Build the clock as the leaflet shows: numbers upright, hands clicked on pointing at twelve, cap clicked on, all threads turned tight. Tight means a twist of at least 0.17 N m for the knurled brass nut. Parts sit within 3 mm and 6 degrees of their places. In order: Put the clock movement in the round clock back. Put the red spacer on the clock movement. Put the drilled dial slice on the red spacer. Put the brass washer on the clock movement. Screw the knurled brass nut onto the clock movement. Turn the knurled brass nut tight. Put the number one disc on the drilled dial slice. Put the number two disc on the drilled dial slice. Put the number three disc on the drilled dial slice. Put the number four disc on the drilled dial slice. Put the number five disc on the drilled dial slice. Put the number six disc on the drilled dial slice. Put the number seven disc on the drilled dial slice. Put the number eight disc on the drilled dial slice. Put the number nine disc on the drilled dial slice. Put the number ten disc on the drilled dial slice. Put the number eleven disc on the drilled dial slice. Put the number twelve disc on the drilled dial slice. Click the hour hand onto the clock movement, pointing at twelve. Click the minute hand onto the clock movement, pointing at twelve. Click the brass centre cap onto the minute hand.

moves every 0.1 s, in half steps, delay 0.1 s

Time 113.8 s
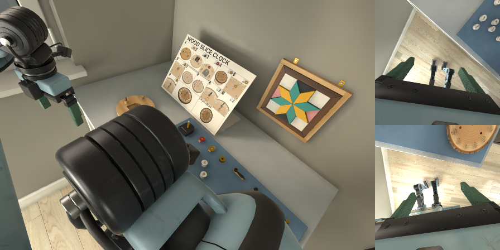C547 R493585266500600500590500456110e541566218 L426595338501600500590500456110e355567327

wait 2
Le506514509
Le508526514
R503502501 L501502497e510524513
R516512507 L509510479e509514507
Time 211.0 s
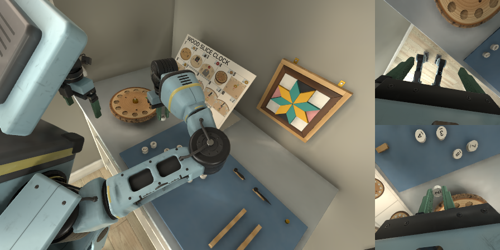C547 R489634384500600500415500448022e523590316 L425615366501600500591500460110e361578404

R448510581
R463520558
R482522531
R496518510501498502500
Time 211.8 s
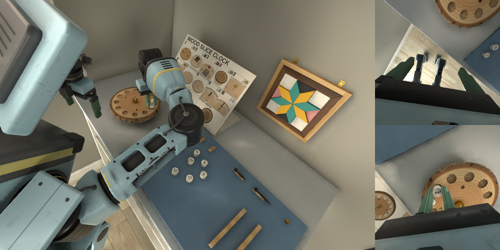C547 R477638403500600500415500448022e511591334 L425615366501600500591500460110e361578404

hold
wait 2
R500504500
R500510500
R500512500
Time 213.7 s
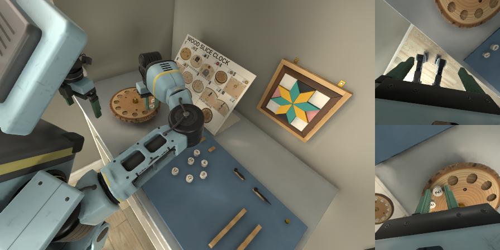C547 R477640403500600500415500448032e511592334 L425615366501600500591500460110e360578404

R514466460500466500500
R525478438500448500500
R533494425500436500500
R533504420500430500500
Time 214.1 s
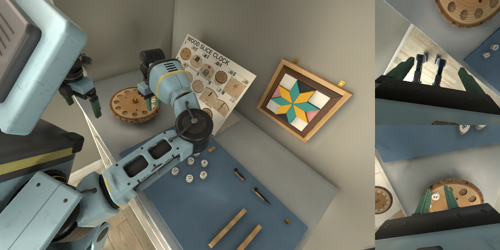C547 R481635393500600500433500426032e516590328 L425615366501600500591499460110e360578404

R534506418500428500500
R534504418498430501500e539510424
R534506418498428501500e536510421
R534506418500428500500e530512419
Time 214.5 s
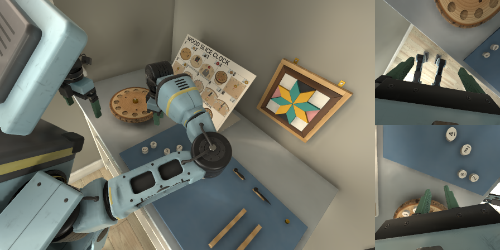C547 R488635375500600501481501402032e526593312 L425615366501600500591499460110e360578404

R534506418500430500500
R532508418498430501500
R531514421497432499500
R525526438499446498500
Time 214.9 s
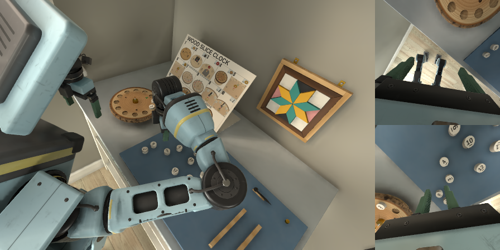C547 R496637358500600501533501406032e532596293 L425615366501600500591499460110e360578404

R514540464498470501500
R506538487498488501500
R503520497
hold
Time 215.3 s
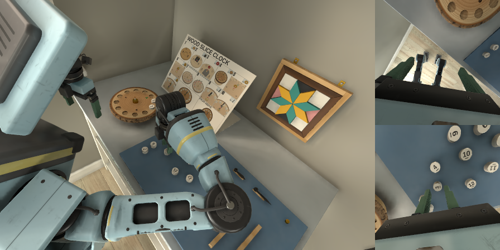C547 R498644351500600500552500415032e534601283 L425615366501600500592500460110e360578404

R500498500500500500500
hold
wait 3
R500512500
R501524502
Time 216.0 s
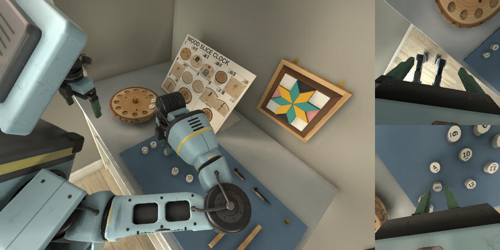C547 R499644351500600500552500415032e534601283 L425615366501600500591500460110e361578404

R501528502
R498524501
R500514500
R500504500500500500467
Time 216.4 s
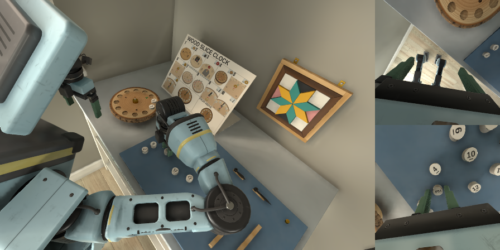C547 R498649351500600500552500415032e534603283 L425615366501600500591500460110e361578404

hold
hold
hold
R500498500
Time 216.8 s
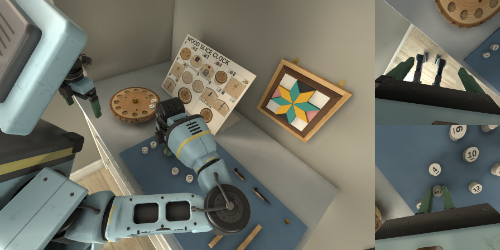C547 R498650351500600500552500415022e534603283 L425615366501600500591500460110e361578404

R500480500
R497460503500502500500e500480504
R488436518500516500500
R477424535500534500500
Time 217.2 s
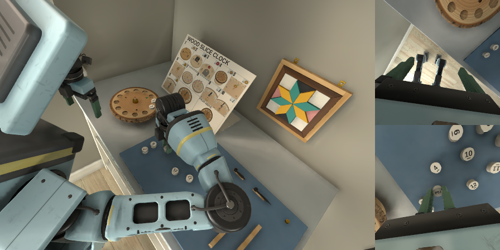C547 R498644352500600500550500414022e534601283 L425615366501600500591500460110e360578404

R464446557500554500500
R453478572500568500500e480472585
R450496580498574501500e473474590
R450498580500576500500e468478588
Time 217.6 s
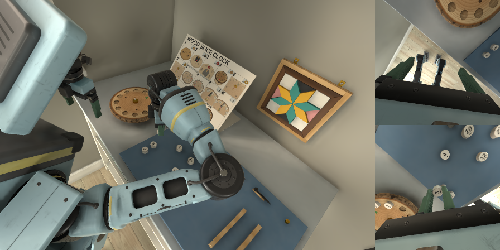C547 R490634365500600500510500400022e531595298 L425615366501600500592500460110e360578404

R450498580502576499500e463482586
R448496581502576499500e459480581
R449496578500576500500e454482579
R450498576502574499500e453484570
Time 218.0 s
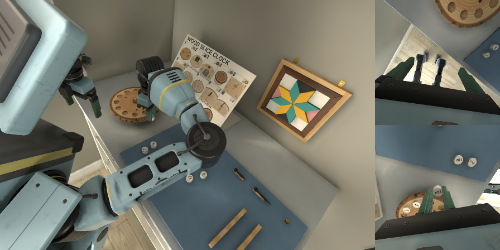C547 R479634382500600499454499411022e523590317 L425615366501600500592500460110e361578404

R462510560502560499500e461494554
R473520545502542499500e473502536
R485522523503522501500
R497516508
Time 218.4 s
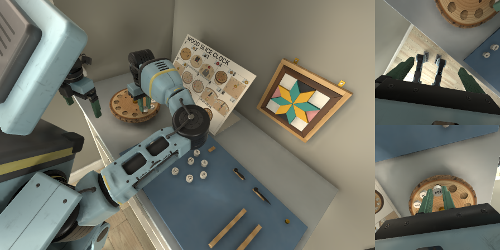C547 R471636394500600500424500436022e514588330 L425615366501600500591500460110e361578404

R502512499500500500500
hold
hold
hold
hold
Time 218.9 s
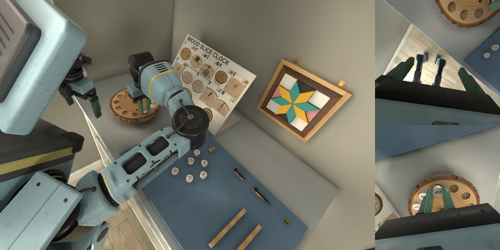C547 R471638394500600500423500436022e514590330 L425615366501600500591500460110e360578404

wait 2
R500502500
R500506500
R500510500
R500512500
R500512500
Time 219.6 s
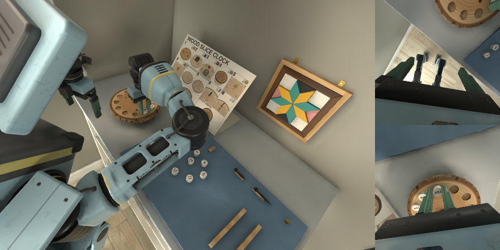C547 R471640394500600500423500436022e514590330 L425615366501600500591500460110e360578404

R500510500
R500506500
hold
hold
R500502500500500500510
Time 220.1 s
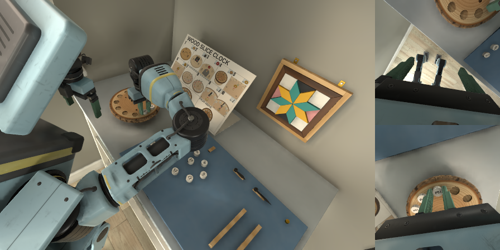C547 R471641394500600500423500436022e514591330 L425615366501600500591500460110e360578404

hold
hold
hold
R500490500
R500474500
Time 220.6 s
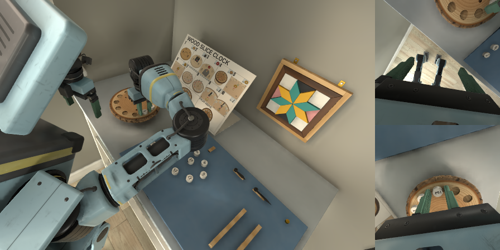C547 R471642394500600500423500436032e514591330 L425615366501600500591500460110e360578404

R516464485500494500500
R545468456500484500500
R572480431500474500500
R587496416500466500500e560512401
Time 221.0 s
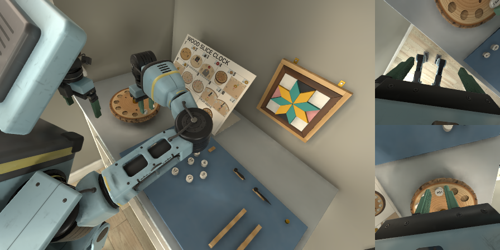C547 R475635390500600500427500432032e517589326 L425615366501600500592499460110e360578404

R591506410498464501500e555518394
R595508409498464501500e548520387
R594510411500466500500e539526386
R590516413500466500500e528528390
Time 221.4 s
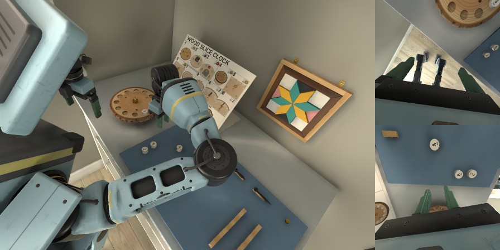C547 R495636371500600500447500415032e529593303 L425615366501600500591499460110e360578404

R571528429498472501500e517528414
R542542460497484499500e509524447
R518540484499494498500e504514477
R505522496
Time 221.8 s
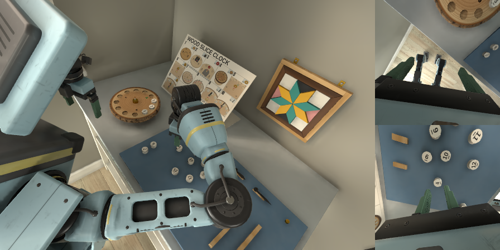C547 R510641357500600500464500407032e533599284 L425615366501600500591499460110e360578404

R502504499500500500500
R500500500
hold
hold
hold
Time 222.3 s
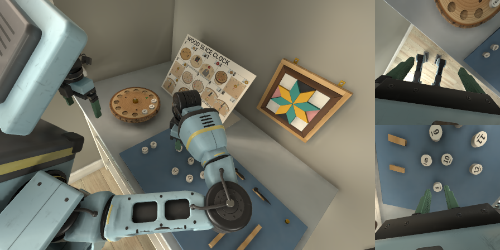C547 R510644356500600500465500406032e534599283 L425615366501600500591500460110e360578404

hold
R500512500
R498524501
R498528501
R501524502
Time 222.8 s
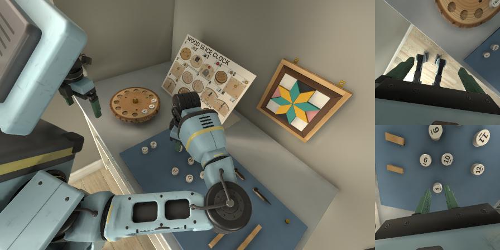C547 R510647356500600500465500406032e534600283 L425615366501600500591500460110e361578404

R500514500
R500504500500500500467
R500500500
hold
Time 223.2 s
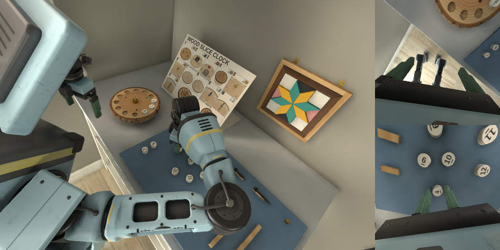C547 R510650356500600500465500406032e534601283 L425615366501600500591500460110e361578404

hold
R500496500
R500480500
R497460503
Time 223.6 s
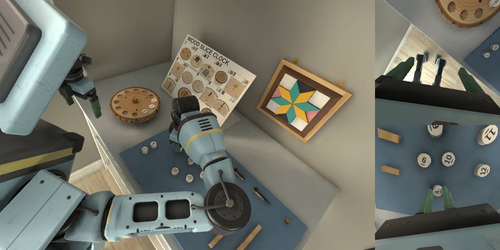C547 R510650356500600500465500406022e534601283 L425615366501600500591500460110e361578404

R476436516500506500500
R451422534500512500500
R419444556500518500500e482460585
R397476571500524500500e472462604
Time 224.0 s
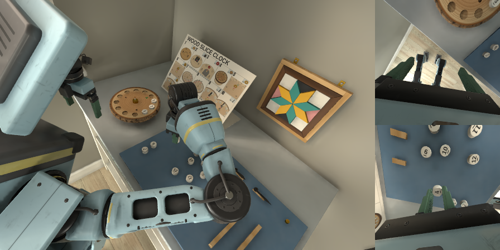C547 R505637360500600500461500408022e533597289 L425615366501600500591500460110e361578404

R388494576500526500500e462468612
R386498577500528500500e454474611
R386498577500528500500e443478611
R390498576500526500500e434482606
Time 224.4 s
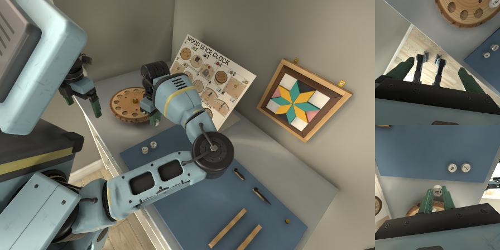C547 R482634376500600500444500417022e525589313 L425615366501600500592500460110e361578404

R410508561501522502500e444490580
R437518542503516501500
R468520521
R490518508
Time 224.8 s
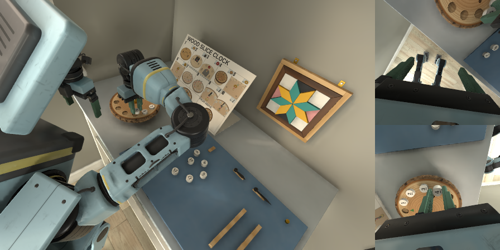C547 R462635389500600500431500428022e513587331 L425615366501600500592500460110e361578404

R501510502
hold
hold
hold
hold
